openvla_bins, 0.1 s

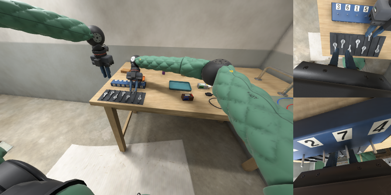R -96 -57 704, -10 99 -5, 99 10 -11, 29. L -243 -135 603, 2 75 66, 95 18 -23, 20. Camera 405, 0 -79 -62

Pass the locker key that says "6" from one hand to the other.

128 128 128 128 128 128 0 128 128 128 128 128 128 45
